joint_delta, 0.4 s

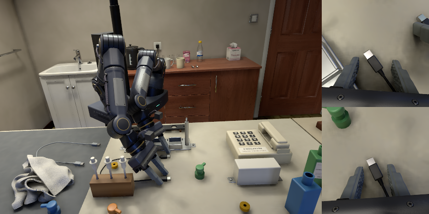R joints 6 46 -38 88 78 38 71, 597 -409 816, 62 19 -77, 29 -96 0, 37. L joints -57 88 -6 41 138 -53 76, 522 -314 816, 57 -2 -82, -3 -100 0, 52. Torso joints 454. Base. Camera 969 -816 1333, -60 68 -42, 77 64 -6

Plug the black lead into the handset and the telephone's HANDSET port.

R501503502499505495500463 L502503500498499501499460 B500500500
